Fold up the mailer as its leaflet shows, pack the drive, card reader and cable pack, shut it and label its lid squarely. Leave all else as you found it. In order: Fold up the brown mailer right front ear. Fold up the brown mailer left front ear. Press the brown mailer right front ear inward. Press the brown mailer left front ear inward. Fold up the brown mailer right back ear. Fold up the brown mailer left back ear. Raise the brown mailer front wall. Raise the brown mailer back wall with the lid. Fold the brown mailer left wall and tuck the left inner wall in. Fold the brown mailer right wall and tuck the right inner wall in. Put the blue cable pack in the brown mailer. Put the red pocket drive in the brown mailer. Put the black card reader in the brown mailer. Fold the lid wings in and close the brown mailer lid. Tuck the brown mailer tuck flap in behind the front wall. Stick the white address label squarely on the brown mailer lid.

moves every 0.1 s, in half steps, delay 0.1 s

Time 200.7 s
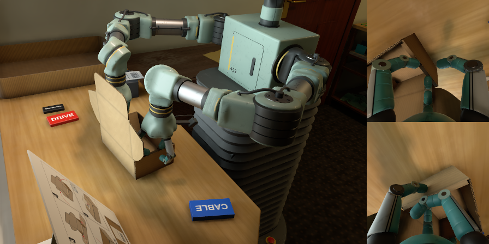C533 R453647471500600500593500463025t500491637i482489594m473516647e452586541 L488643428495600506562508422039t500528632i524487633m476487633e548579383

Rt500497503i500500501m505497499
Rt500497502m508496498 Li509491507
Rt500498501i501500502m510495498
Rt500502497i501500501m510495497
Rt500505495 Lm496499503
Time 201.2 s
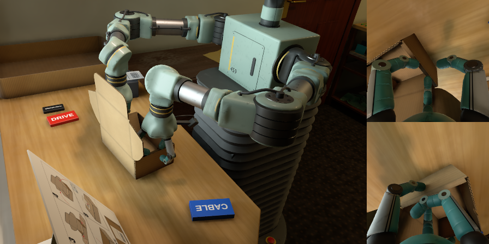C533 R453647471500600500593500463023t500486639i482490596m479513646e452586541 L488643428495600506562508422040t500528632i524486633m476486633e548579383

Rt500507494i500500499
Rt500509493m509494501
Rt500512492i499500499m511493499
Rt500514491 Lm496500503
Rt500515490m508495497
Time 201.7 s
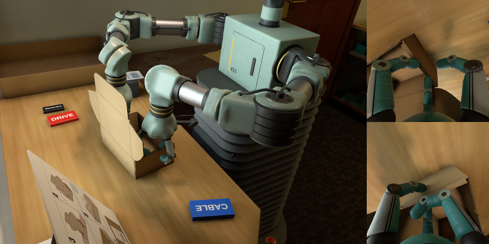C533 R453647471500600500593500463016t500489637i482490594m486509647e452586541 L488643428495600506562508422039t500528632i524486633m476486633e548579383

Rt500515490i500500502
Rt500515490i500500503 Lm496499503
Ri501499504
hold
hold
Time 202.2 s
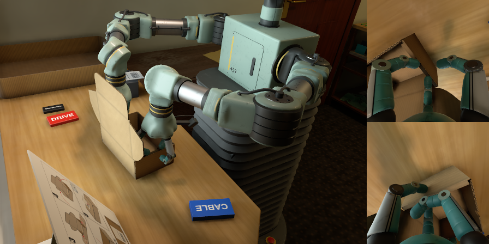C533 R453647471500600500593500463015t500491636i482489596m486510647e452586541 L488643428495600506562508422039t500528632i524487632m476487632e548579383

Li510490506
hold
Lm496498503
Li509490507
hold
Lm496498504
Rt500495504i500502496m514489492 Li509489507
Rt500494504i500503495m518487489
R507498496t500494503i500504494 Li509489508
Rt500499499i500501499
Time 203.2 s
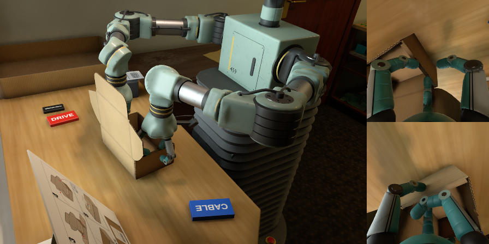C533 R454647471500600500593500463014t500485640i482491592m492506645e452586541 L488643427494600506562508422040t500528632i524485632m476485632e548579383

Rt500505495i500499502
Rt500508494 Li509491508m496501504
Rt500512492i500498502 Li509492508
hold
Lm496501504
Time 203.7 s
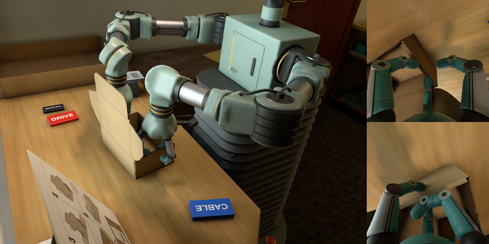C533 R453648471500600500593500463013t500486638i482490594m493506645e452586541 L488643427495600506562508422040t500528632i524486633m476486633e548579383

Rt500504502i500500501
Rt500507500
Rt500511497
Rt500513492
Lm496501503
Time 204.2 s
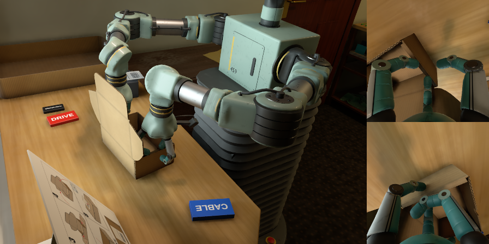C533 R453647471500600500593500463013t500488640i482490595m492507645e452586541 L488643428495600506562508422040t500528632i524486633m476486633e548579383

Rt500510493
hold
R504500501
R504504501
R504508499
R504514499 Li508491507
R504518499
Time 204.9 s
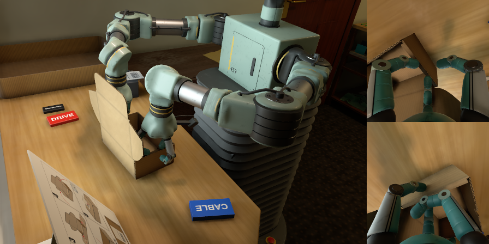C533 R453648471500600500593500463013t500488639i482490595m493508645e452587541 L488643428495600506562508422039t500528632i524486633m476486633e548579383

R504524499
R504528499t500501500
R504532499t500503498
R504532499t500506495i501500503 Lm497501503
Rt500508494i501501507 Li509491507
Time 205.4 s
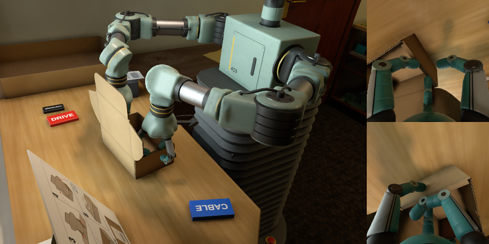C533 R453649471499600499593501463013t500486639i482489592m493505643e452588541 L488643428494600506562508422039t500528632i523486633m475486633e548579383

Rt500511492i501502510 Lm498501502
R501526502t500514491i501503512
Li510491506
Rt500503502i501500504
Rt500507500i502500505
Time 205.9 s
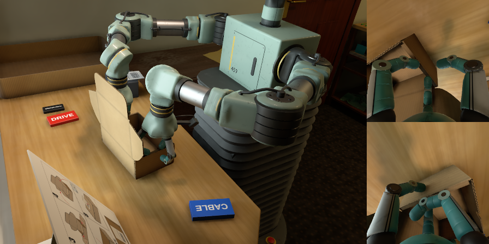C533 R453649471499600499593501463014t500487637i481490593m493507644e452588541 L488643428494600506562508422040t500528632i523486633m475486633e548579383

Rt500510499i503500507 Lm498501502
R501524502503500497500t500514494i503501510 Li510491507
Rt500487500i504501512m491505499
Rt500484500i505501514 Lm498502502
Rt500486500i505502515m490503499
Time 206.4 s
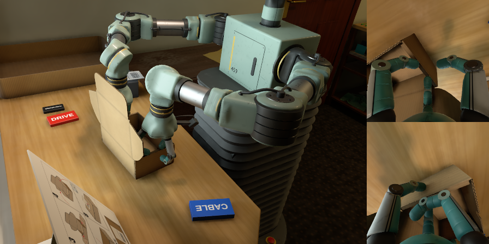C533 R454649471499600499593500463017t500483639i481489592m492507642e452588541 L488643428494600506562508422040t500528632i524486632m476486632e548579383

Rt500483500i506504516m487505501
Rt500483502i507505518m484508503
Rt500487502i506507518m484510503
Rt500494502i506507518m483510502 Lm499502502
Ri506508518m485509501
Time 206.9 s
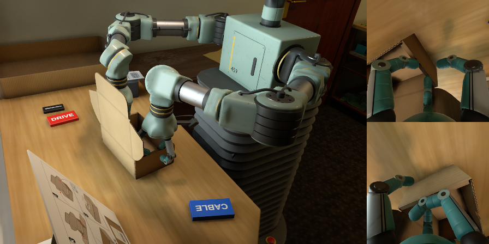C533 R453649470499600499593500463048t500458642i481489592m471517645e452588541 L488643428495600506562508422040t500528632i524486632m476486632e548579383

Rt500500501i506508518
hold
Rt500501500i506507518
Ri507506518
Rt500502499i508505517
Ri508504518
Ri508503517 Lm499502503
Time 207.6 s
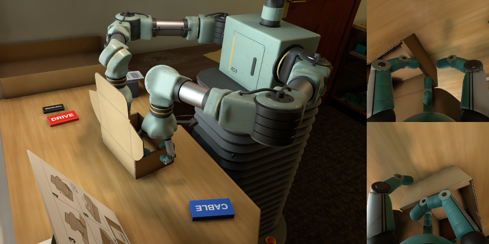C533 R453649471500600499593500463057t500459642i481490593m459524645e452588541 L488643428495600506562508422040t500528632i524486632m476486632e548579383

R502520501t500501499i508503517
R503510503i508503517
R501498504i508504517
R501486504i507504517
R503474505i506505515
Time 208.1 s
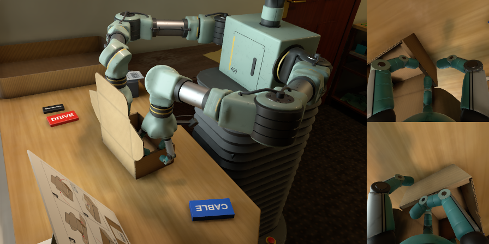C533 R453648470500600500593500463055t500461641i483489597m459524645e452587541 L488643427494600506562508422040t500528632i525486632m477486633e548579383

R505464503i502505510
R502450501i497502498
R500434500i495500493 Lm497503502
R500424500t500501500m499500501 Li508491507
R502416499t500502499
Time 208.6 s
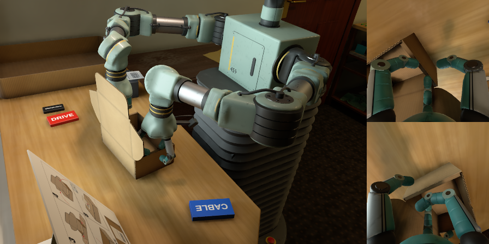C533 R453640471500600500593500463054t500461641i483493603m459524645e452580541 L488643427495600506562508422039t500528632i525486632m477486633e548579383

R502424499
R502448499 Li508491508
R501472502i500500499
R501490502 Li508491508
Lm497502502
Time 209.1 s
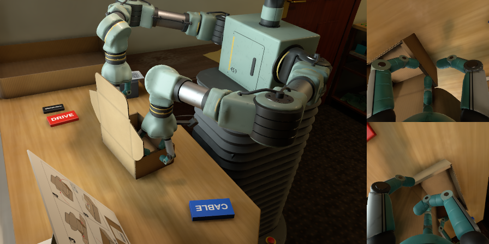C533 R454629471500600500593500463054t500463640i482493601m458525646e453574541 L488643428495600506562508422039t500528632i524486632m476487633e548579383

R500498500
hold
Lm497501502
hold
hold
R499498498
Lm498501502
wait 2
R501502502500504500500t500503497i508504511m503498500 Li508490507
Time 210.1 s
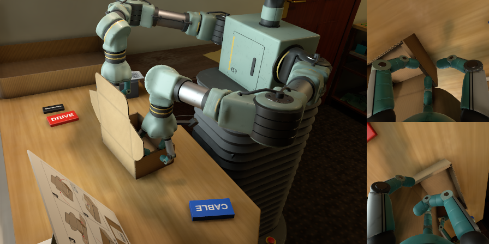C533 R453628470500600500593500463054t500463640i482493601m458525646e453574541 L488643428495600506562508422039t500528632i524486633m476487632e548579383

R499506502500510500500t500509493i536518530m510494492e498516499
R499510504499516498500i541520530m510494491
R497512505498520499500i534517521m511494488
R497512505497522497500m510494492 Lm498500502
R497512505497522497500m504498495 Li509491507
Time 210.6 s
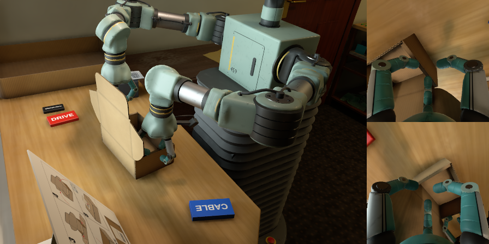C533 R453631471501600499588498453041t500471633i522513632m473516634e453577541 L488643428495600506562508422039t500528632i524486632m476486632e548579383

R497512505499522496500t500498500m503498498
R497514505499522498500t500502500m501499499
R497514505499522498500t500501500m503499500
R499514504498522499500m502499500 Lm498500503
R499514504498524499500
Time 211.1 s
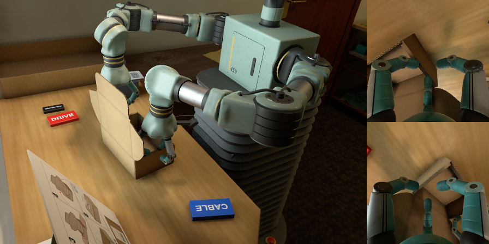C533 R453633472502600498581497441039t500472633i524514633m476514633e452580543 L488643428495600507562508422039t500528632i524486632m476486632e548579383

R499514504497524497500
R497514505497522497500
R497514505497522497500
R497512505498522499500
R498512507499522498500
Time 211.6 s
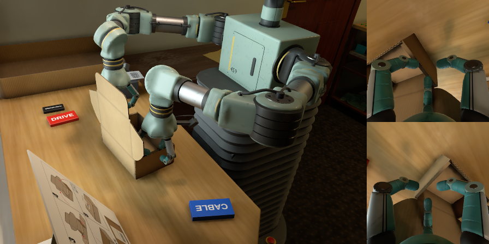C533 R452636472504600496570494429039t500472633i524514633m476514633e452584545 L488643428495600506562508422039t500528632i524486632m476486633e548579383

R497512505499520498500
R497510505499518498500
hold
hold
hold
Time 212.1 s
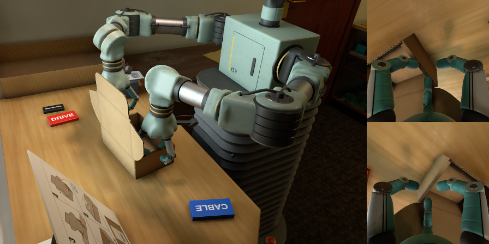C533 R452638473504600495562493422039t500472633i524514633m476514633e451586546 L488643428495600506562508422039t500528632i524486633m476486633e548579383

hold
R502490499 L504512501
R502478499 L504500501i508492507
R502460499 L502480501
R501444502 L503460503498502499500m498501502
R502432506498494501500 L507440502498508501500m500501500
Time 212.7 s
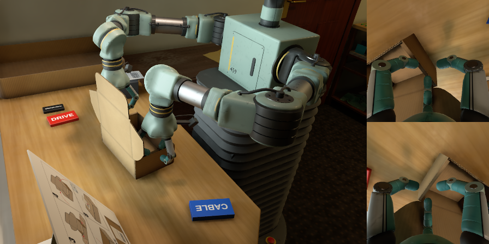C533 R451634473504600495562493422039t500472633i524514633m476514633e452583546 L488641427496600506562507422045t500528632i529480638m474486635e548578383

R502430514498484501500 L513430501499518502500i499501499m501500498
R498444523497464503500 L523436494497536505500i494506495m502500498
R496462532495446503500 L530452488498554507500i493507494
R494480539495434503500 L535468482496566507500
R493490543493428504500 L537478482498572507500m500500499
